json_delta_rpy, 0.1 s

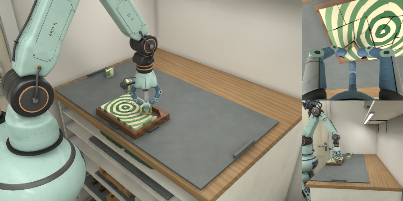R 390 -53 954, -1 -2 -100, 64 77 -2, 31, tips 0 -25 133, 19 10 133, -21 12 133. Base. Camera -273 -810 1592, 57 63 -52, 73 -68 -3

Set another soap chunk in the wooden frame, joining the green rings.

{"arm": {"position": {"x": -0.9, "y": 0.8, "z": -2.0}, "grip": 0.11}}
